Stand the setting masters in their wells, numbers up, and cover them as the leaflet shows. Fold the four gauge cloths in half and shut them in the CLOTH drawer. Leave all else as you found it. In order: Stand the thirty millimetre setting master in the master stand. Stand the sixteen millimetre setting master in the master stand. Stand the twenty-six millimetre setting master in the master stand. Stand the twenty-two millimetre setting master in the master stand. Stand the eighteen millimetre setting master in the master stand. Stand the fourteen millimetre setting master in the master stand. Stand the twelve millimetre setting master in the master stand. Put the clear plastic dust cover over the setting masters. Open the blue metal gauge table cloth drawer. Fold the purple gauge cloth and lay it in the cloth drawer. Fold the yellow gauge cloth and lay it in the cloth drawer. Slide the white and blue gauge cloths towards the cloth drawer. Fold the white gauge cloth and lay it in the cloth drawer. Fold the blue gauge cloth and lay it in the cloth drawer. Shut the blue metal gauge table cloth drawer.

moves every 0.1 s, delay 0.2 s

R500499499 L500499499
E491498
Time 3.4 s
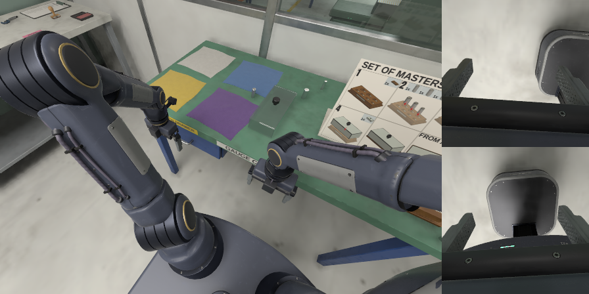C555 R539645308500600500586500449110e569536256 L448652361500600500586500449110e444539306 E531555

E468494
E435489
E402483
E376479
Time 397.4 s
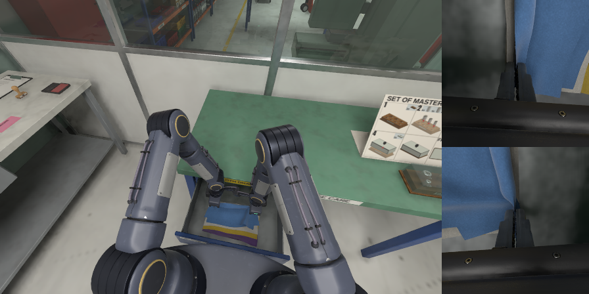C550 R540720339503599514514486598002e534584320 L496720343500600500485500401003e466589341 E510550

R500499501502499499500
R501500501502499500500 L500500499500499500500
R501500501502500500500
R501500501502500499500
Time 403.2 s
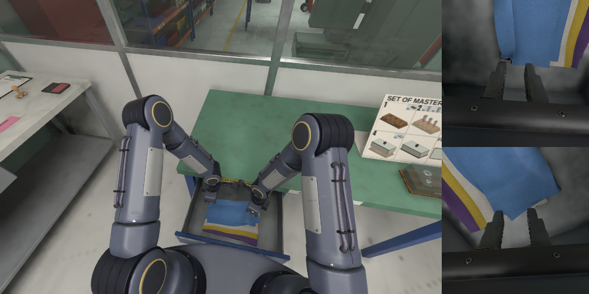C550 R538706328500600500556500583030e552571316 L493704341500600500481500402024e458575335 E510550

R498502497500510500500
R498502497500509500500
R498501497500509500500
R498501497500510500500
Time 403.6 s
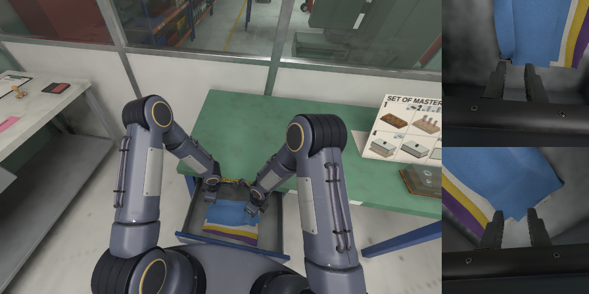C550 R537707327500600500569500573030e549571316 L493704341500600500481500402024e458575335 E510550

R497501497500510499500
R497501497500510499500
R498501497500510500500
R499501497500509500500
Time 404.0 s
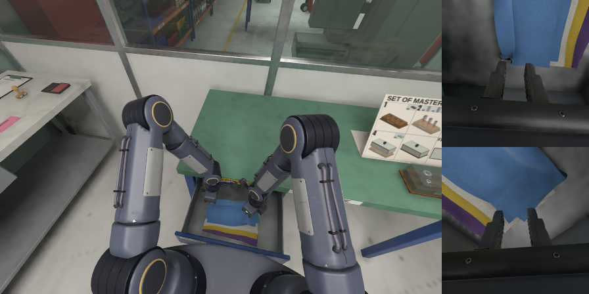C550 R536707326501600500578500563030e545572316 L493704341500600500481500402024e458575335 E510550

R498502497500509500500
R497502497500510500500
R498501497500510500500
R498501497500510500500
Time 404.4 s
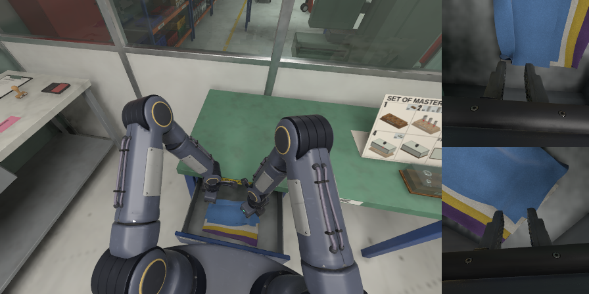C550 R535708325501600500586500550030e543572316 L493704341500600500481500402024e458575335 E510550

R498502497501510500500
R498503498501510500500
R498503498500510500500
R498504498500510500500
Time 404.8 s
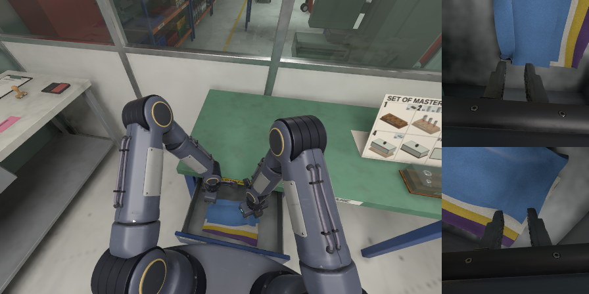C550 R535709325501600500593499537030e540573316 L493704341500600500481500402024e458575335 E510550

R499504497500509500500
R499503497500509500500
R499503498500510500500
R498503498500510500500
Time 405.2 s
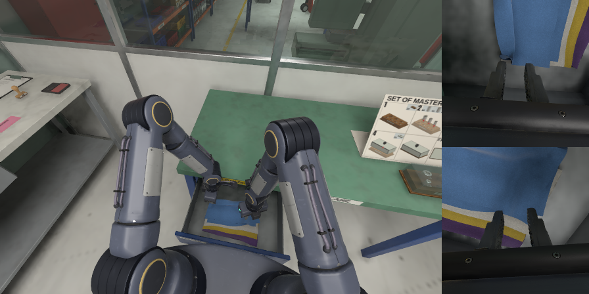C550 R534711324501600500598499521030e538575316 L493704341500600500481500402024e458575335 E510550

R498503497500510500500
R498503497500510500500
R498504497500510500500
R498504498501510500500
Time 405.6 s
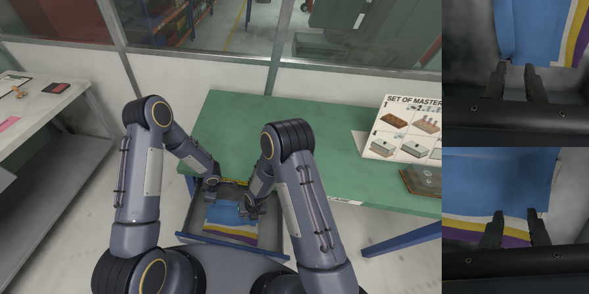C550 R533713323501600499600499508030e536576316 L493704341500600500481500402024e458575335 E510550

R499503498501509500500
R499503497500509500500
R499503497500509500500
R499503498500508500500
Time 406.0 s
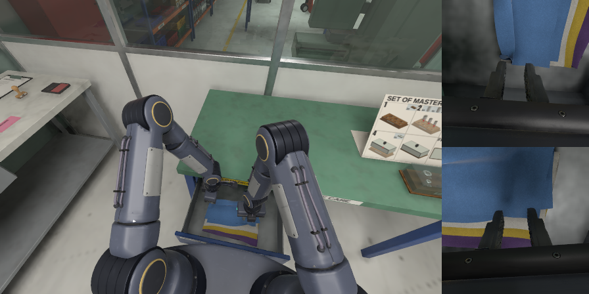C550 R532715322501600500600499492030e534578317 L493704341500600500481500402024e458575335 E510550

R499502498500507500500
R499501499500505501500
R500500499
hold
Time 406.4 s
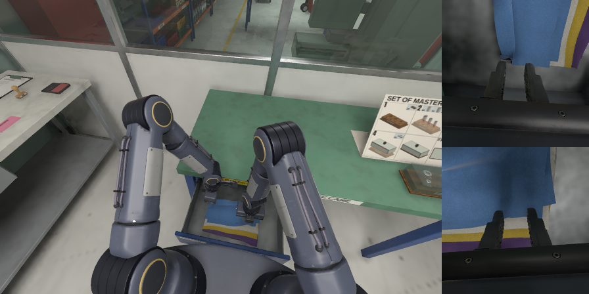C550 R532716322500600500599500483030e533579317 L493704341500600500481500402024e458575335 E510550

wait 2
R500500499
R500501499
R500503499
R500504499
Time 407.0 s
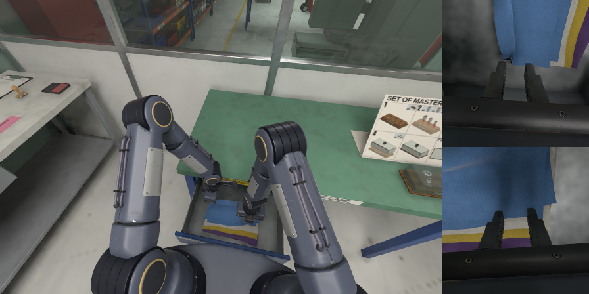C550 R532716322500600500599500483030e534579317 L493704341500600500481500402024e458575335 E510550

R500505499
R500505499
R500505499
R499505499
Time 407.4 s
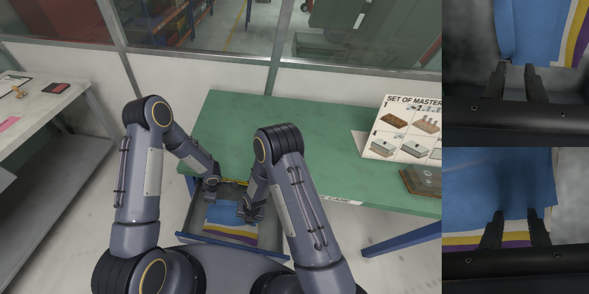C550 R532718322500600500598500483030e533581318 L493704341500600500481500402024e458575335 E510550

R499504499
R500504499
R500503499
R500502499
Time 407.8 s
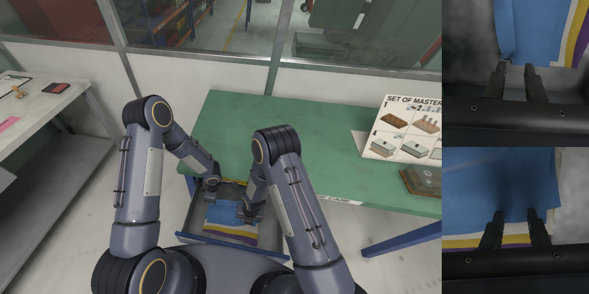C550 R532720322500600500598500483030e533584319 L493704341500600500481500402024e458575335 E510550

R500501499
hold
hold
hold
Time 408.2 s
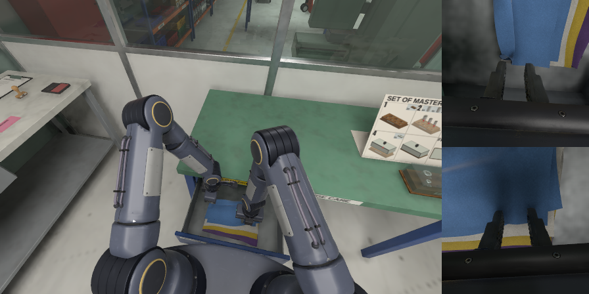C550 R531721322500600500599500483030e532584319 L493704341500600500481500402024e458575335 E510550

R500500499
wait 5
R501501500501500500500
hold
R500501499
hold
R500500500
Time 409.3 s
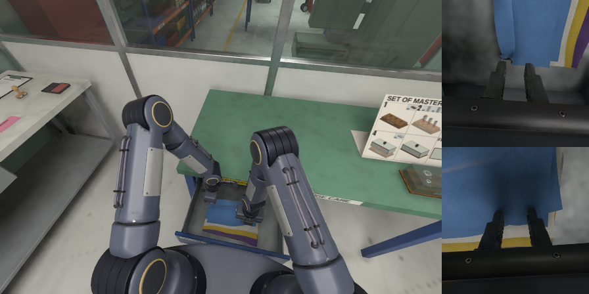C550 R532722322500600500599500483030e532585319 L493704341500600500481500402024e458575335 E510550

hold
hold
hold
hold
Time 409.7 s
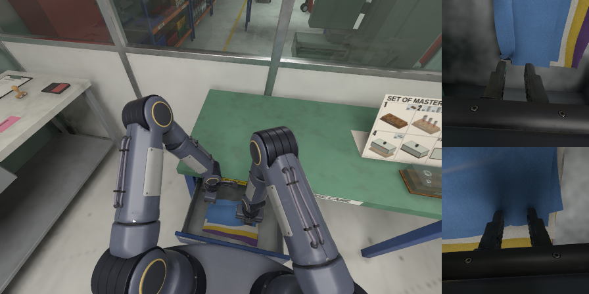C550 R531722322500600500599500483030e532585319 L493704341500600500481500402024e458575335 E510550

hold
R500499499500500499496
hold
R500500499500500500496
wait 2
R500499499500500500496
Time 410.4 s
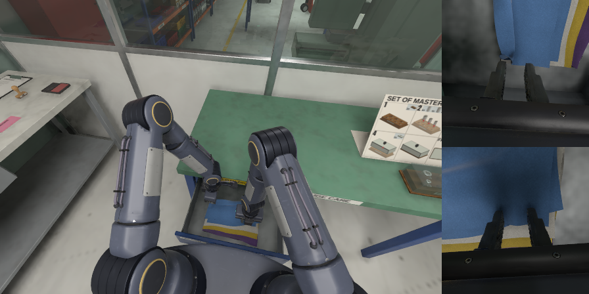C550 R531722322501600500598499483026e531585319 L493704341500600500481500402024e458575335 E510550

hold
R500499499500500500496
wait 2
R501500500501500500496
hold
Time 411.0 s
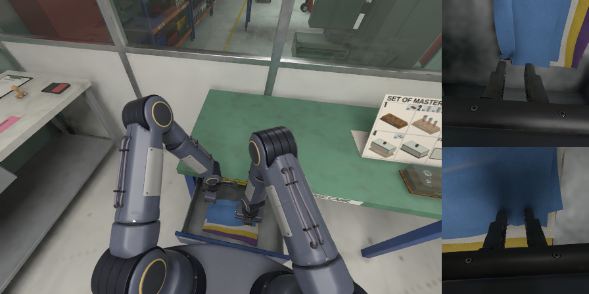C550 R531722322501600500598499483022e531585319 L493704341500600500481500402024e458575335 E510550

R500499499500500500496
R500499499
R500500499500500500496
hold
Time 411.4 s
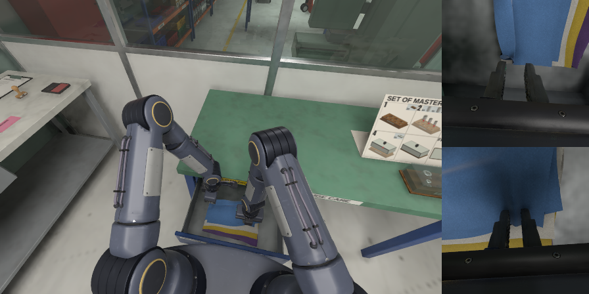C550 R531722322501600500598500483014e531585319 L493704341500600500481500402024e458575335 E510550

R500499499500500500497
hold
R500500499500500500497
hold
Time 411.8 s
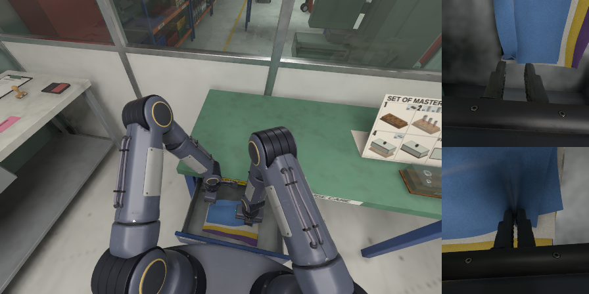C550 R531722322501600500598499483005e531585319 L493704341500600500481500402024e458575335 E510550

hold
hold
hold
R501499499500500500505
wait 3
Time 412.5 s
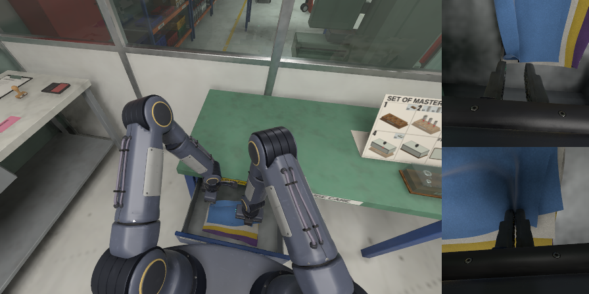C550 R532722322501600500598499483002e531585319 L493704341500600500481500402024e458575335 E510550

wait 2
R500500501
R501499502
R502499502
R502499503
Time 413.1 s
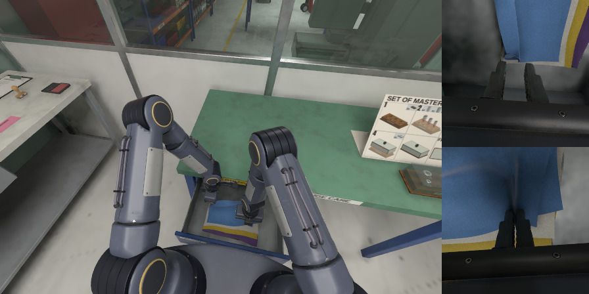C550 R532722322501600500598499483002e532585319 L493704341500600500481500402024e458575335 E510550

R502499503500500501500
R503499503
R502500502
R501500501
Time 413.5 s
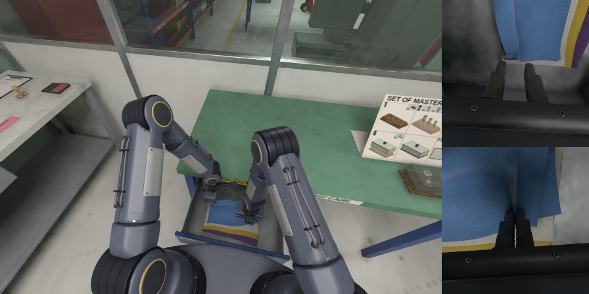C550 R533722324500600500598500483002e534585320 L493704341500600500481500402024e458575335 E510550

hold
hold
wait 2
R504499499500500500530
R507499498
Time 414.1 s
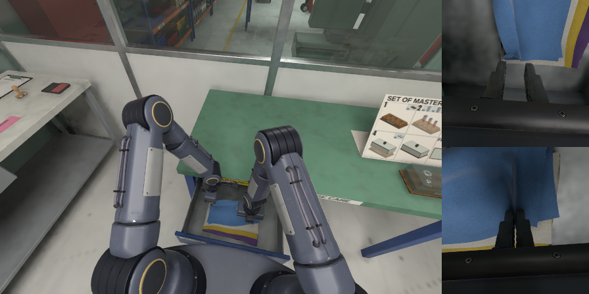C550 R533722324500600500598500483002e535585320 L493704341500600500481500402024e458575335 E510550

R509499497
R509500498
R505500499
hold
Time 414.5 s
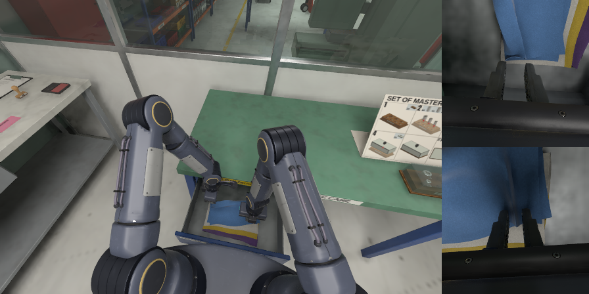C550 R537722324500600500598500483032e537585321 L493704341500600500481500402024e458575335 E510550

R500499499
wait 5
R500500499
R500501499
hold
hold
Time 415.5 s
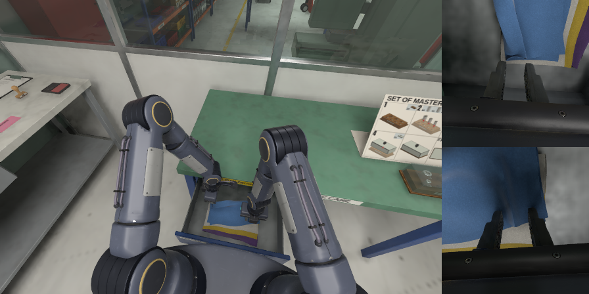C550 R537722324500600500598500483032e538585321 L493704341500600500481500402024e458575335 E510550

hold
hold
hold
R500500500500499500522
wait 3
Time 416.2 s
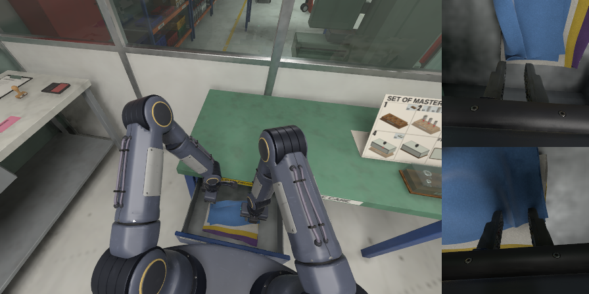C550 R536722324500600500599500484032e538585321 L493704341500600500481500402024e458575335 E510550

hold
R501500499
hold
hold
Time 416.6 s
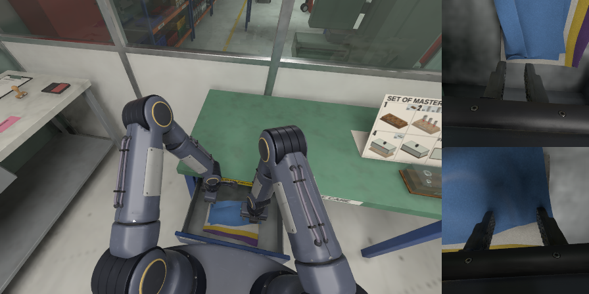C550 R537722324500600500599500484054e538585321 L493704341500600500481500402024e458575335 E510550

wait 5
R500491499 L499492499
R500482499501501500500 L498483499
R501472500 L496476498501500500500
R503467500 L493473499502500499500
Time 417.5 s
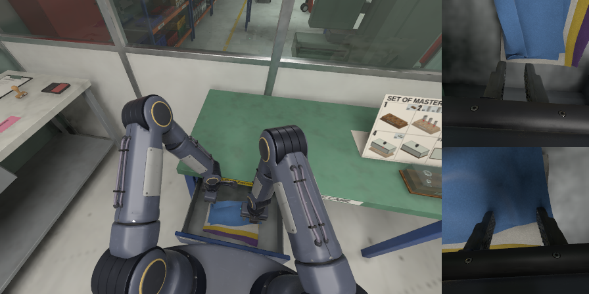C550 R537720324500600500599500483054e538582319 L493701341500600500481500402024e456572334 E510550

R507466500 L488473501505500498500
R510466501 L485476503508500496500
R511466501 L483478503510499494500e487475478
R512466501 L481478504511499494500e488475476
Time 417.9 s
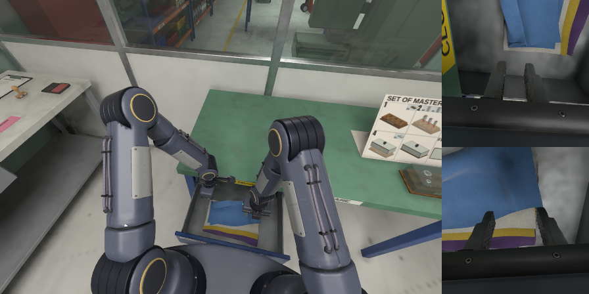C550 R539706324500600501598500483054e543568313 L489690341503600506481506402024e450562326 E510550

R513467502 L481480504511500495500e492478477
R515468502 L482483504510500495500
R519471502 L482487503509501494500
R522474501 L481490503509502493500
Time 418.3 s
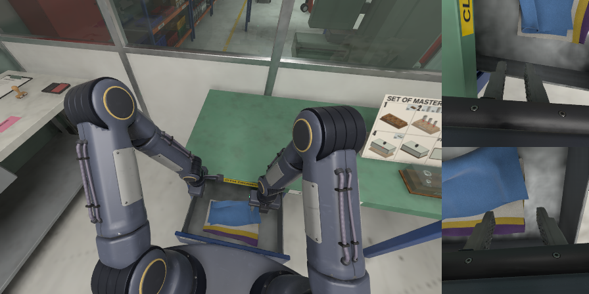C550 R545690326500600501598500483054e551556304 L480681344512596523483525405024e445552316 E510550

R525478500 L481492505510503493500
R528480500 L481493506511502493500
R530482500 L482494506510502493500
R532482500 L482494505510503493500
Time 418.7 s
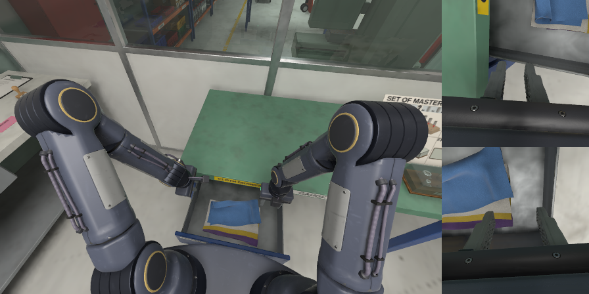C550 R556680326500600501598500483054e562549296 L471677346523590536484540410024e423556311 E510550

R530484500 L483494505510503494500e450522478
R526486499 L484495504508502495500e455523476
R520489499 L487496503506501496500
R515492500 L491497502505501497500
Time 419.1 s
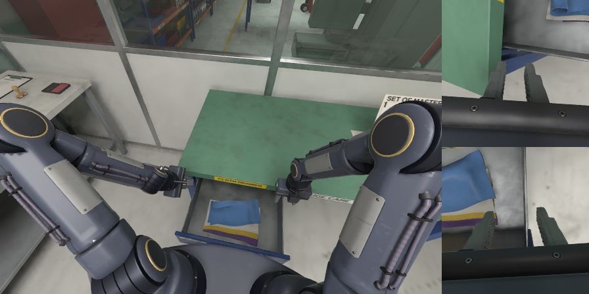C550 R568673326500600501598500483054e571545289 L464675348532583547485553417024e403564302 E510550

R508496500 L496498501503500498500
hold
L500499499
hold
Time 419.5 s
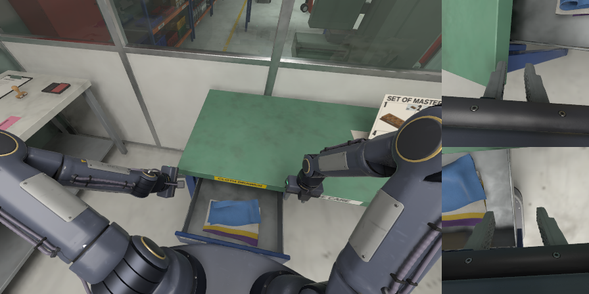C550 R572671327500600501599500483054e574545286 L461674349535579550486557419024e397567297 E510550

B500499500
B496493500
B488482500
B480469499
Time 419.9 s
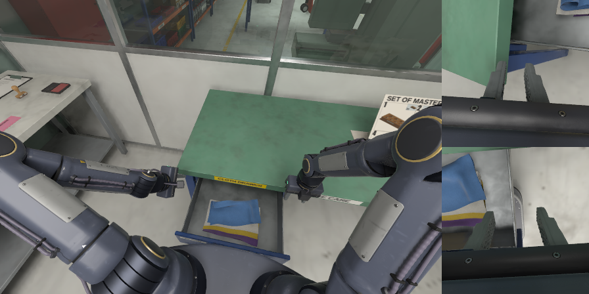C550 R572671326500600500598500483054e574545286 L462674349535579550486557419024e397567296 E510550

B475460499
B471453499
B469451499
B471454499
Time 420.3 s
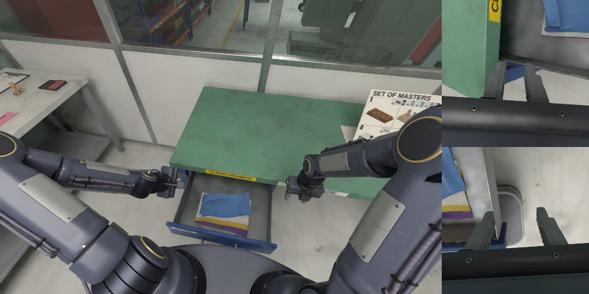C550 R572671326500600501598500483054e572545288 L462674349535579550486557419024e394567299 E510550

B474459499
B480468499
B487480500
R499499500
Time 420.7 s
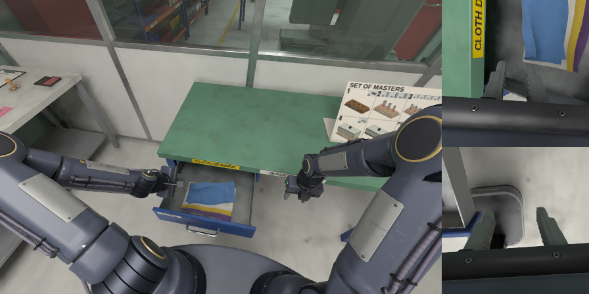C550 R572671327500600501598500483054e572545288 L461674350534579550486557419024e395567299 E510550

hold
hold
hold
hold
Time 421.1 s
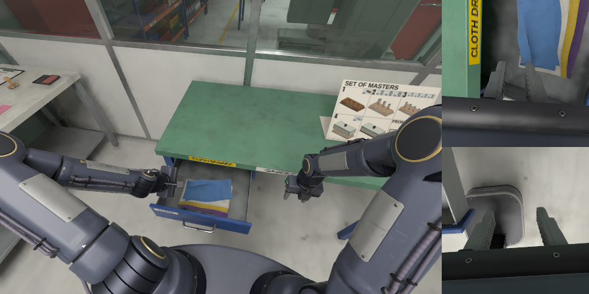C550 R572671327500600500598500483054e574545286 L462674349535579550486557419024e397567297 E510550

hold
hold
L496502493502501499512
L492505487503502498500
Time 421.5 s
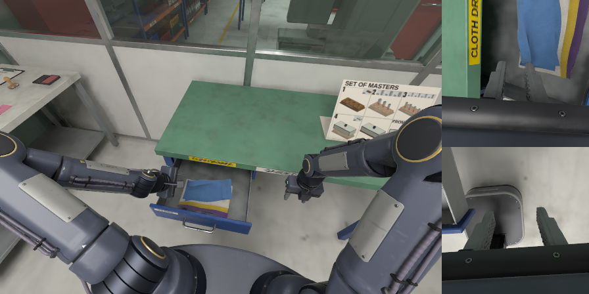C550 R572671327500600501598500483054e574545286 L461674349535579550486558419024e397567297 E510550

L488508480505503496500
L486509477507504495500
L483509475508504495500
L484509475508504495500
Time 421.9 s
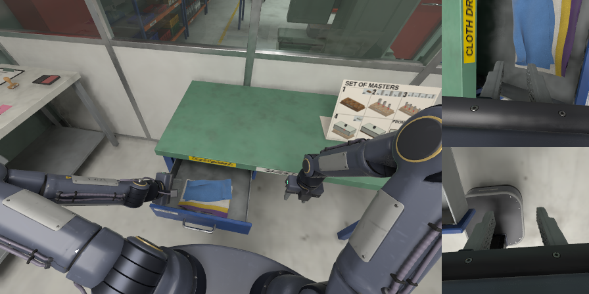C550 R572671327500600501598500483054e574545286 L457677342541574554486563424036e381582282 E510550

L484509476508504495500
L485509476507504496500
L489511475507504496500
L495512476507504495500
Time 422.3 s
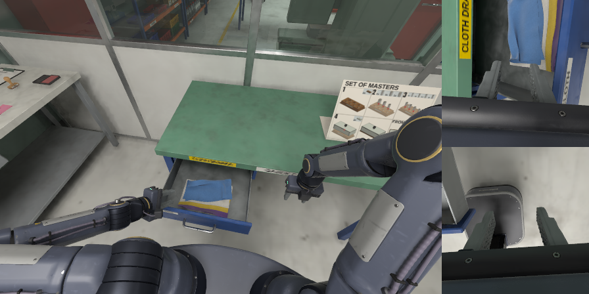C550 R572671327500600501598500483054e574545287 L449682330550563559486573434036e374599254 E510550

L503514477507504495500
L510516478508504495500
L516518479508505495500
L517518480507505495500
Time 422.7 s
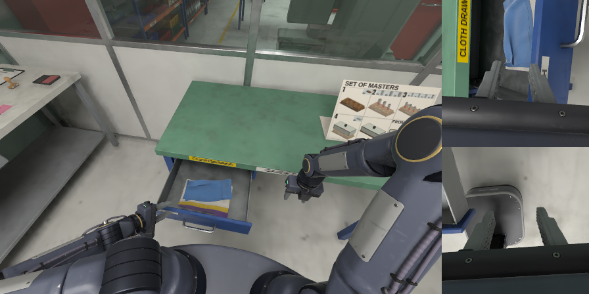C550 R572671327500600501598500483054e574545287 L450688322557553563488581442036e376612236 E510550

L518518480507504495500e505525488
L518518480507504495500
L518518481507505496500e505524497
L519519483507505496500e503524501
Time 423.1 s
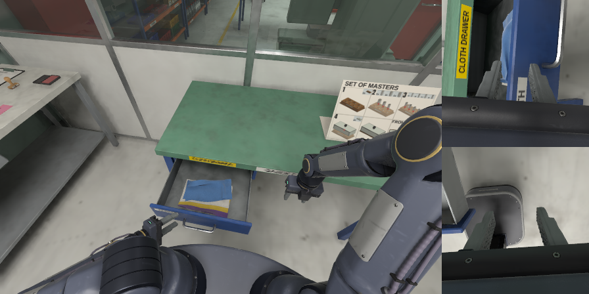C550 R572671327500600501598500483054e574545287 L459697313565540564492588453036e379625229 E510550

L519522488e502526507
L518523493501501499500e503527509
L517522496e505526506
L516521498e506525505
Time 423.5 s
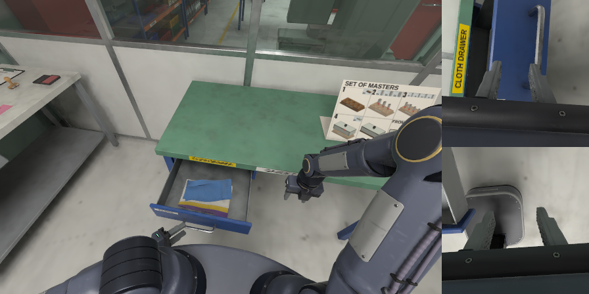C550 R572671327500600501598500483054e574545287 L467706308569534564493591458036e380636231 E510550

L512517499e504519506
L508512499
L505505499
hold
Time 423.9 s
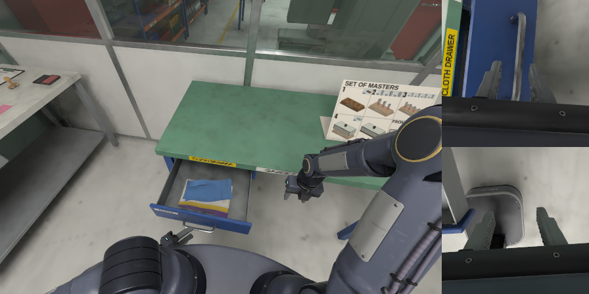C550 R572671327500600501598500483054e574545287 L471713308569535564493591458036e382644233 E510550

hold
hold
L502501501
L504502504
L506503506e502509506
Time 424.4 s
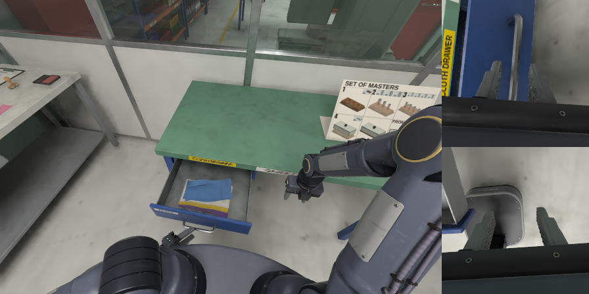C550 R572671327500600501598500483054e574545287 L472714309569535564493590458036e383646233 E510550

L508503507e502510508
L510504508e503512507
L509504508e503512506
L507502506501500500500
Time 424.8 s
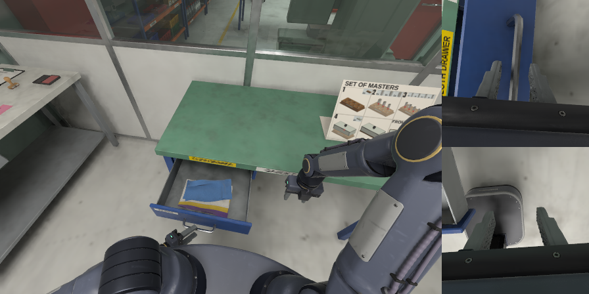C550 R572671327500600501598500483054e574545287 L475715312569535563493590458036e384650235 E510550

L504502503
L502501501
hold
hold
